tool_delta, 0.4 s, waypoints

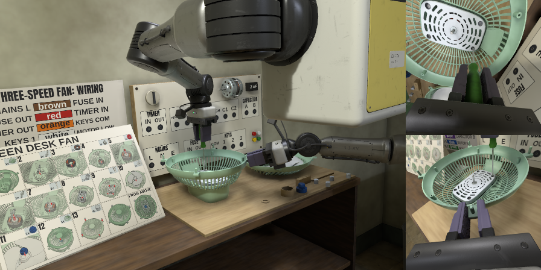R 137 298 1027, -95 26 19, 20 0 98, 16. L -15 237 1120, 0 100 0, -63 0 77, 22. Base. Camera 431, -1 20 98, 100 6 0

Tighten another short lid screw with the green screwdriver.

R500500500500500500493 L501500502500500575492
